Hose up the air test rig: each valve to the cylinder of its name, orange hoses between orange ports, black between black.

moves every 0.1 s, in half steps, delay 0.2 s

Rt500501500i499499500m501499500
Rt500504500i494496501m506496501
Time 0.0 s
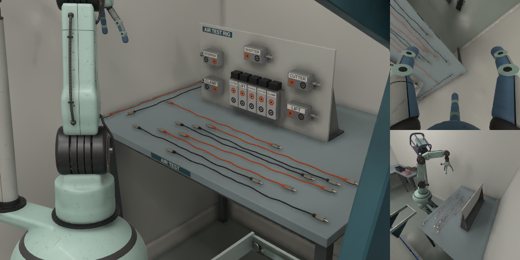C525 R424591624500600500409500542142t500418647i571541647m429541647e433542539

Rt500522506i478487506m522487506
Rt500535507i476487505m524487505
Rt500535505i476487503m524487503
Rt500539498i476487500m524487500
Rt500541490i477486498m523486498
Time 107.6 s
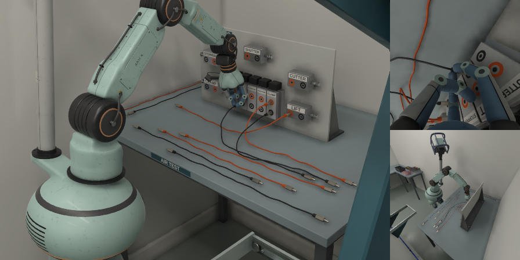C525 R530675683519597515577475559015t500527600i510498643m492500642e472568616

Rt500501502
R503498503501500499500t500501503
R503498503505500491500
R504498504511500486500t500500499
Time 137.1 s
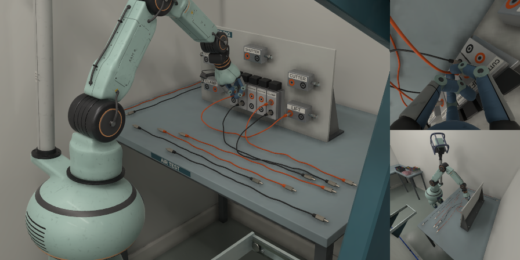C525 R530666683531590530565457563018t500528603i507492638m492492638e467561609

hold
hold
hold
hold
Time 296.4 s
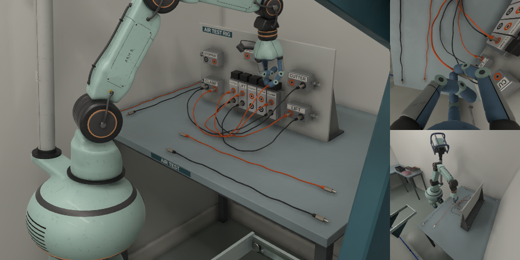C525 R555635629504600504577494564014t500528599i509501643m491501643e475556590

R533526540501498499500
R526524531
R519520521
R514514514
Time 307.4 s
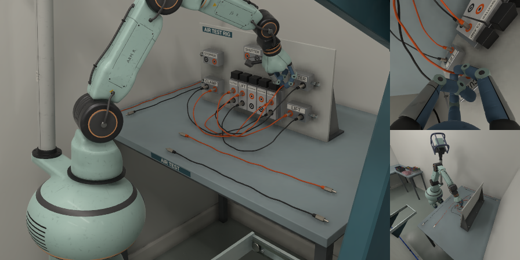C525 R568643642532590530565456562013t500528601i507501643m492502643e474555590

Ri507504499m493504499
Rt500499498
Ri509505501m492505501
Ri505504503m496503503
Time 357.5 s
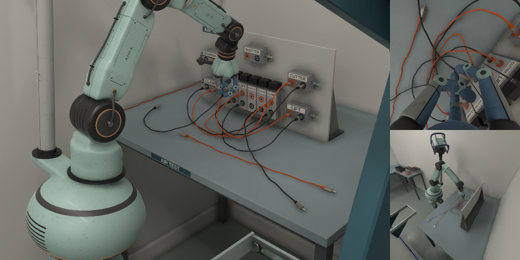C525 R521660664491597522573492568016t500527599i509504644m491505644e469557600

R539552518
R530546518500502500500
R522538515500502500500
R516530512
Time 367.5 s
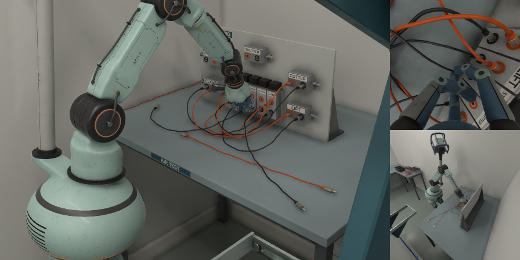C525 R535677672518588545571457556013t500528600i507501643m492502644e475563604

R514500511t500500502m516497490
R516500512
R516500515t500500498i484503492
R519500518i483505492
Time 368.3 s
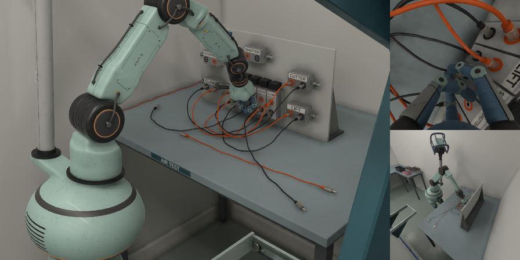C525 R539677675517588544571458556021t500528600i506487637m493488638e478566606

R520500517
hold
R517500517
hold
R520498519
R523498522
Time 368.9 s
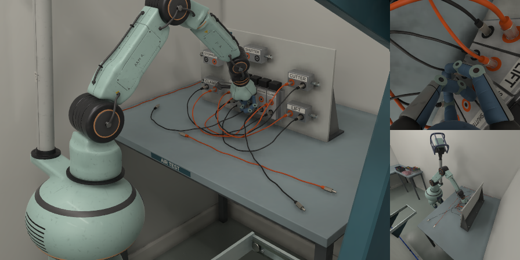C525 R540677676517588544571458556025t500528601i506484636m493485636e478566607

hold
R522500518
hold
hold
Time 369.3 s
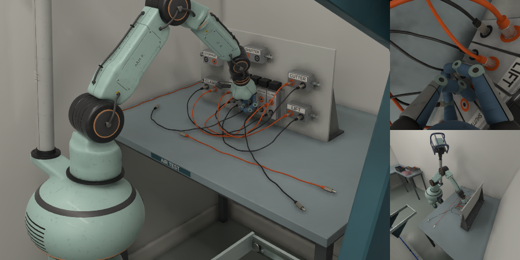C525 R540677677517588544571459556027t500528601i506482635m493483635e479567607

R519504518
hold
R519506518
hold
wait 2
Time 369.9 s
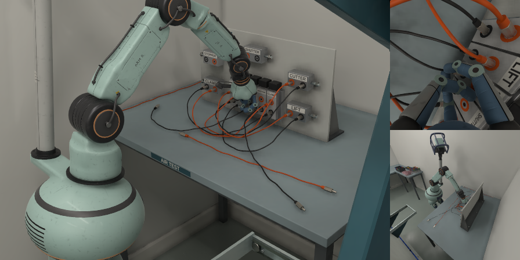C525 R540677677517588544571458556027t500528601i506482634m493483635e479567607

hold
R519506518
R519508518
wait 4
R520506519
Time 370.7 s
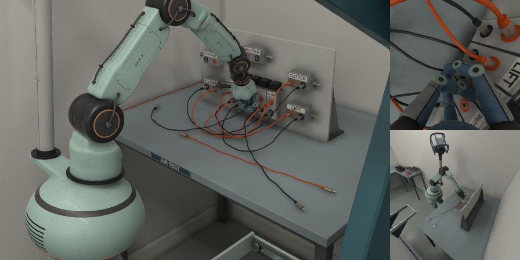C525 R540677677517588544571458556027t500528601i506482634m493483635e479567607

R525508521
R525508521
hold
Rt500499499
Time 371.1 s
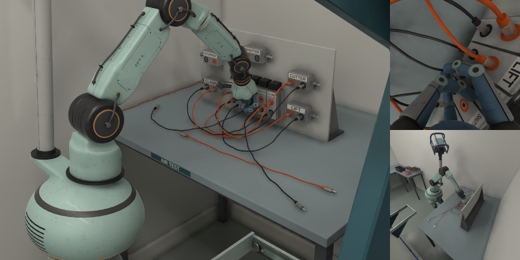C525 R541677677517588544571459556029t500528601i506481633m493482634e479568607

hold
R519508518
R504508504t500500501
R490508490t500501502i487514500m512511500
R486508486t500501502i490509499
R488506489
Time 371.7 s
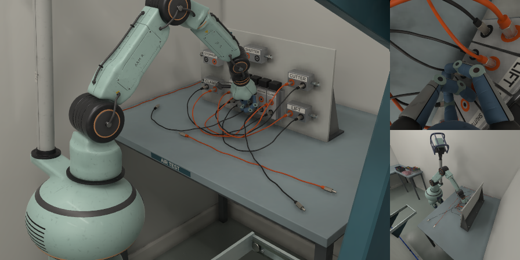C525 R539677675518588544571458556020t500528601i506488637m494489638e478565606

R490506490t500500498i489502495
R491504492i489500494
R493504493t500499498i489498494m511499494
hold
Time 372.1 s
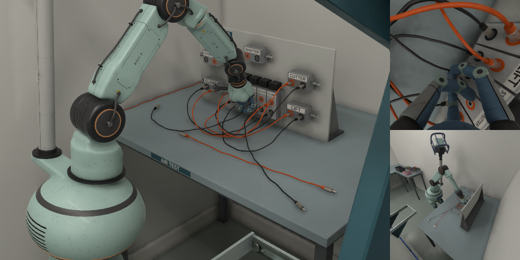C525 R538677674518588545571457556012t500528600i507496640m495497641e477564605

hold
Rt500500501m511496493
Ri505510506m493509505
Rt500501502i508512506m491510505
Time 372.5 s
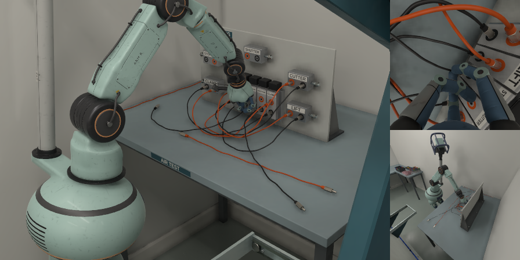C525 R537677673518588545571457556011t500527600i507497641m495498642e476564605

Rt500501502m491512505
Ri508509503m491512504
Rt500500498i506507501m494505501
Rt500499497i502502500m498499500
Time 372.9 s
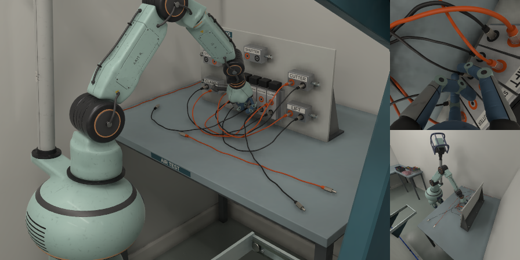C525 R537678673518588544571457556026t500528602i514508647m486510647e476564605

Rt500499498i499499500
Rm502494499
Rm502497499
Rt500500501
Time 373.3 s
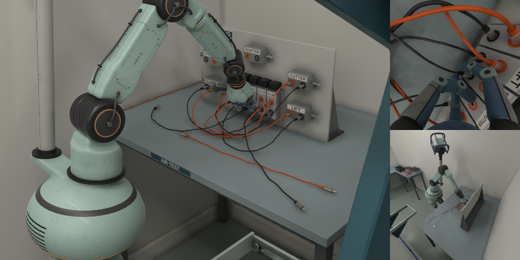C525 R537678673518588544571457556027t500528600i516510647m484509647e476564605

Rm500501500
Rt500501502
Rt500501502
hold
R496498496
R493496493
hold
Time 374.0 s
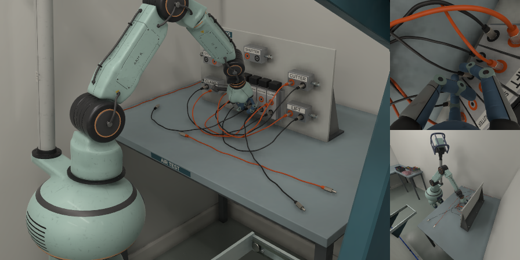C525 R536678673518588544571457556026t500529602i515509647m485508646e476563604

hold
hold
hold
Ri493495500m508496500
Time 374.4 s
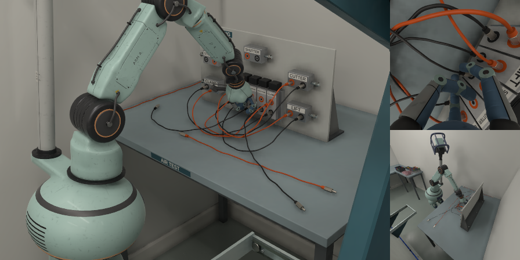C525 R536677672518588544571457556026t500529602i515509647m485508646e476563604

Ri486491492m514492493
Ri486491492m514492492
Ri488493492m512493492
Ri489494493m511494493
hold
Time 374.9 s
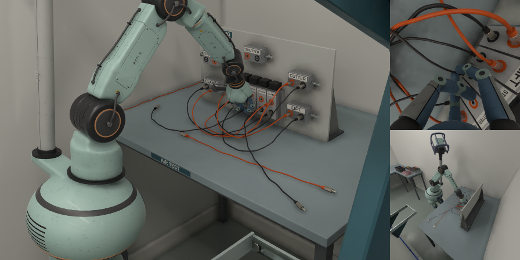C525 R536677672518588544571457556015t500529602i508504644m493503644e476563604

Rt500499499i489495493
Rt500499497
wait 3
R499498499t500500501
R503496503
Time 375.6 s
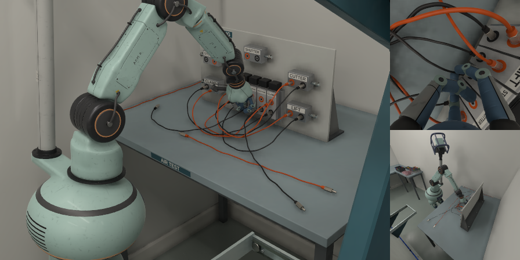C525 R536677672518588545571457556013t500528599i508503644m493503644e476563604

R507498507t500500502
R510498510t500501502
R512498511i483498490m514498491
R513500512t500500498m517500490
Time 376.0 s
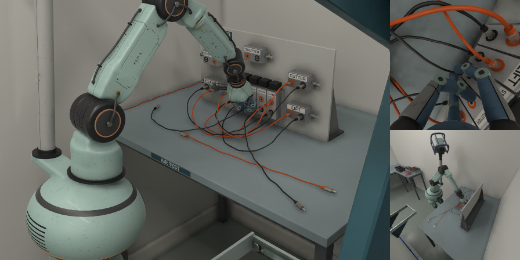C525 R537677673518588544571457556013t500528601i508499643m493499642e476564605

R516500515i484502492m517502491
R519500518i485504494m516504493
R522500521i486506495m515506494
R522500521i487507496m514507495
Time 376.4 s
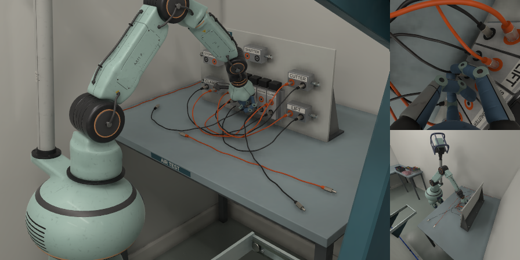C525 R539677675517588544571458556016t500528600i508494640m493493640e478566606

R519500518
hold
hold
hold
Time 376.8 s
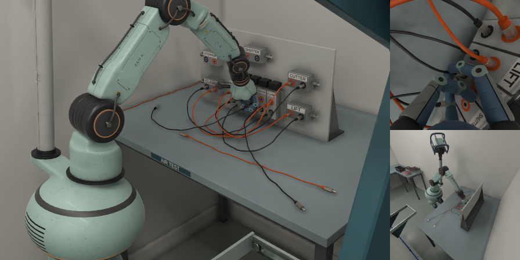C525 R540677676517588544571458556021t500528599i507488637m493488637e478567607

R504500504
R494500494
R490500490
R491500489i487507496m515507495
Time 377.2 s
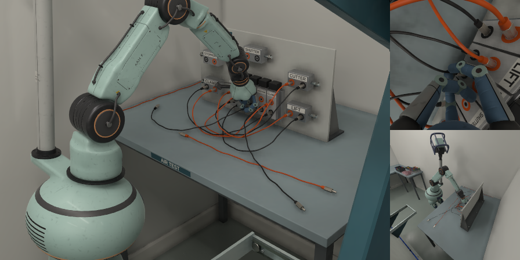C525 R539677675518588544571458556017t500528599i507493639m493492639e478565606

R491500492i485503494m516504493
R493498493i487502494m514502493
R494498494t500500501i486500492m515500492
hold
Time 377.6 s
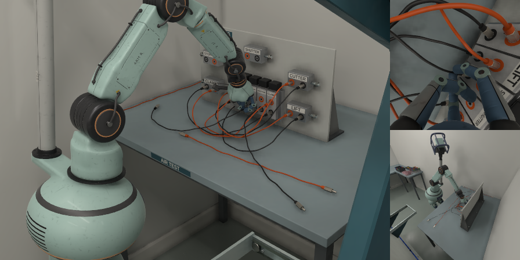C525 R537677674518588545571457556013t500528599i508500642m493500642e476564605

Rt500500502
Rt500500502
Ri506506504m495506504
Rt500500498i507507504m492507504
Rm490508505
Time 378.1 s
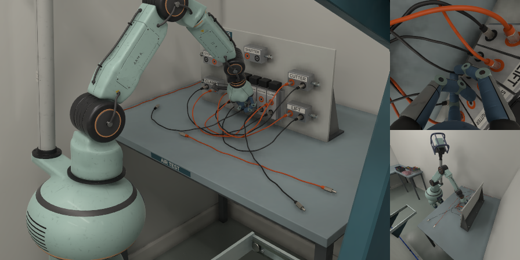C525 R537677673518588544571457556013t500528602i508502643m493502642e476563605

Rm491507503
Rm497502501
hold
Rt500500501m502499499
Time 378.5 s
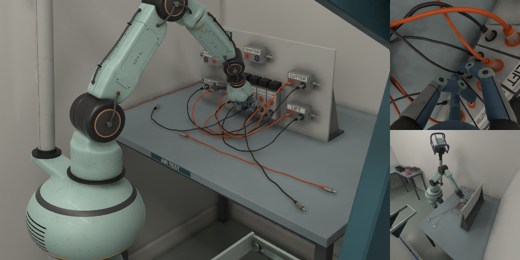C525 R537677673518588544571457556027t500528599i514508646m483510647e476563604

hold
Rt500500502
Rt500500502m501499500
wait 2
R497486497
R494468494
R487452490
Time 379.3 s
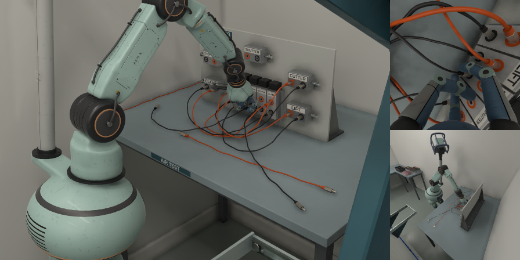C525 R537676673518588544571457556025t500528602i515508646m485509647e475563604

R477444486
R463438487497496500500
R446434490494492503500
R428440500490488504500
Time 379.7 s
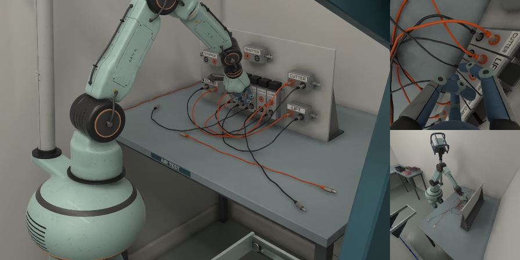C525 R532664670518588544570457557025t500528602i515509646m485508647e468555598

R414452515487484505500
R406466529486482503500
R408478539485480505500
R408486547485478505500
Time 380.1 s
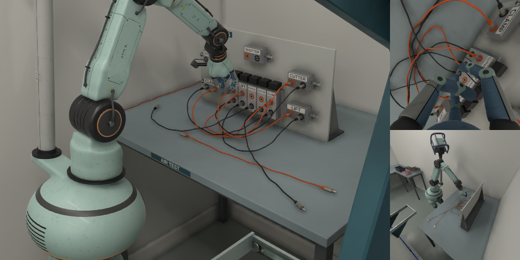C525 R513653672511592538565464567025t500528602i515509646m485508647e457549594

R411496553483478503500
R411502559483476503500
R411506561483476503500
R417512561482478502500
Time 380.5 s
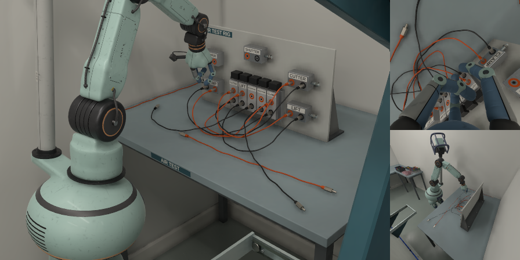C525 R493651683504596527552475581025t500528602i515509646m485508647e453550600

R418516566483478500500
R419520567486478500500
R422524567486478500500
R427528565487480499500
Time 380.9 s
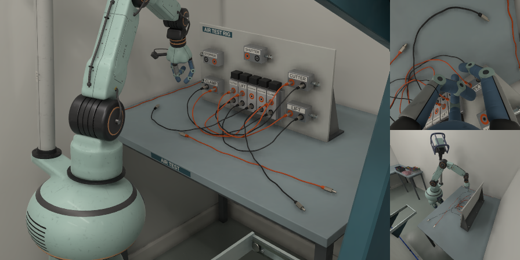C525 R474655697500599514538486592025t500528602i515509646m485508647e451556613

R429534565489484497500
R436538558490486499500
R449540548493490499500
R463542536497494500500
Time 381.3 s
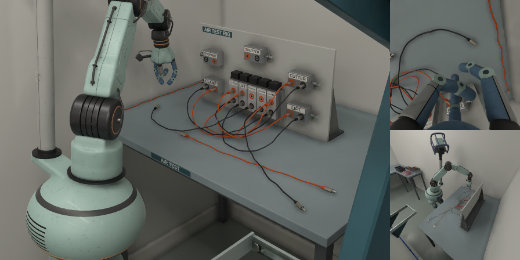C525 R459662710501600505525495597025t500528602i515509646m485508647e447566628

R474542525500498500500
R485538516
R492530509
R497518503
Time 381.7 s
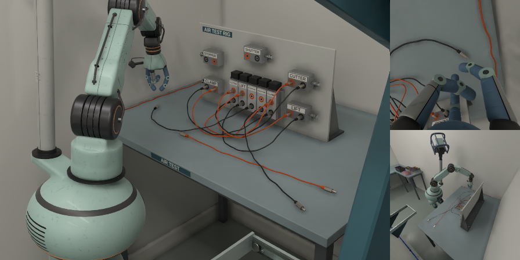C525 R453671716501600503522497597025t500528602i515509646m485508647e444574635

hold
hold
hold
R494514500500504500500
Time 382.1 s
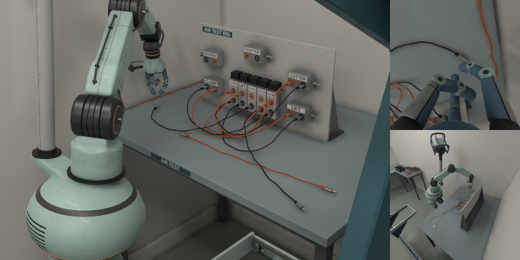C525 R452673717501600503523497597025t500528602i515509646m485508647e444575636

R489530497500510500500
R487540499500512500500
R489544500501512501500
R493544499501508501500
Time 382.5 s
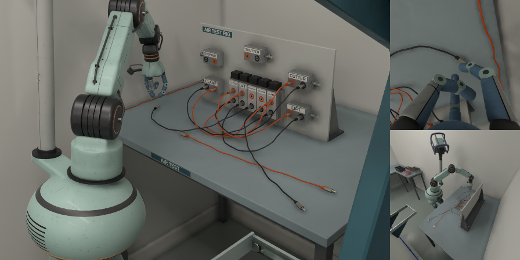C525 R450679717501600503528497596025t500528602i515509646m485508647e443577638

R496538499500504500500
R499530499
R500524500
R500516500
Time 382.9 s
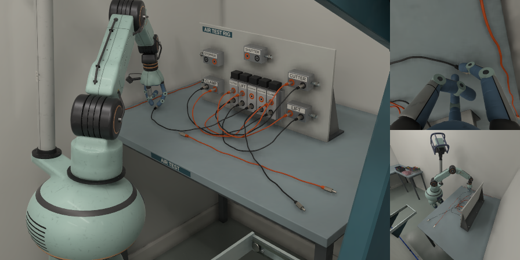C525 R449687716501600503532497595025t500528602i515509646m485508647e443580640

R500508500
hold
hold
hold
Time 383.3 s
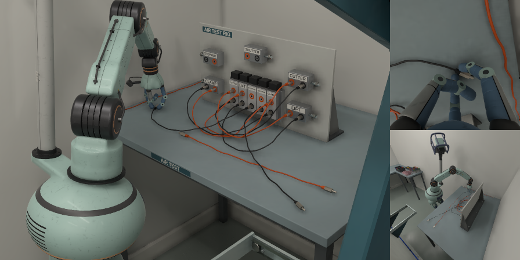C525 R449689716501600503532497595025t500528602i515509646m485508647e444581641

hold
Ri494496500m506496500
Ri488493493m512493493
Ri488493493m512493493
Ri488493493m512494493
Ri487496492m513496492
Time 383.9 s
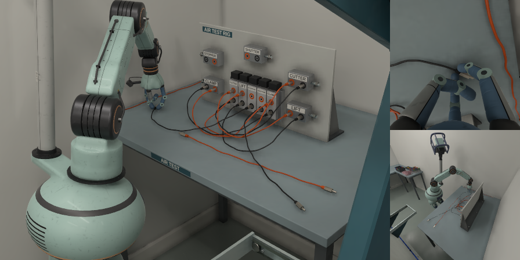C525 R449689716501600503532497595016t500528602i509504644m491504645e444581641

Rm514498492
Rt500500497i487499492
Rt500499497m513499493
hold
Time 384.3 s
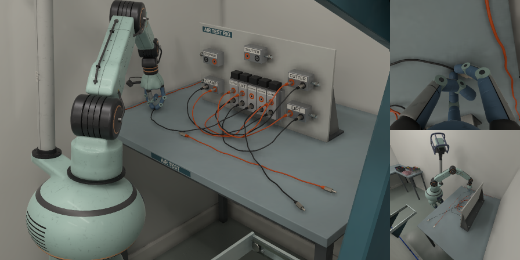C525 R449689716501600503532497595015t500528602i509501643m491501643e444581641

hold
R500502503492500503500
R500502503482500507500
R502504504479500508500
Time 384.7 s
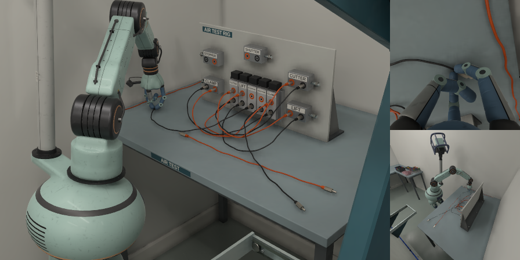C525 R449689716501600502532498595014t500527599i509502643m491501643e444583642

R503504503480500506500
R501502501487500505500
R500498500
R500490500
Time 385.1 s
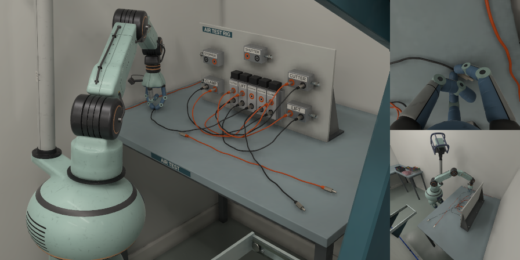C525 R449690717496599488532513594014t500527599i509501643m492501643e444591646

R500480500
R500470500
R500464500
R500462500
